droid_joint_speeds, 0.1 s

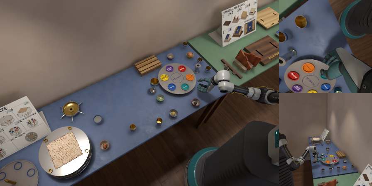R joints -1 36 119 25 -92 -145, 433 -421 87, 81 -30 -51, -48 17 -86, 24, tips 15 27 124, 21 66 125, 4 66 126, -12 66 122, -28 69 109. Torso joints 342. Base. Camera 605 503 1268, 15 -50 -85, -95 -32 2

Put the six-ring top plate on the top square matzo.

[0.00, -0.11, -0.12, -0.10, 0.09, -0.10, 0.75, 0.000, 0.000, 0.000, 0.000, 0.000, 0.000, 0.000, 0.000, 0.000, 0.000, 0.000, 0.000, 0.000, 0.000, 0.000, 0.000, 0.000, 0.000, 0.00]
